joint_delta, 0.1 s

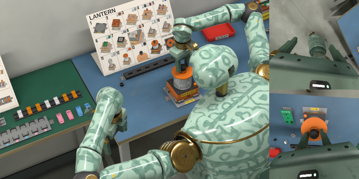R joints 129 46 -103 114 -106 106 -145, 473 -194 161, -1 0 -100, 6 100 0, 40. L joints 150 74 -105 135 164 -127 126, 350 299 217, 0 0 -100, 32 -95 0, 110. Torso joints 203. Base. Camera -483 887 1471, 54 -46 -71, -69 -72 -7

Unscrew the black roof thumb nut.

R491502510500493507617500 B500500500
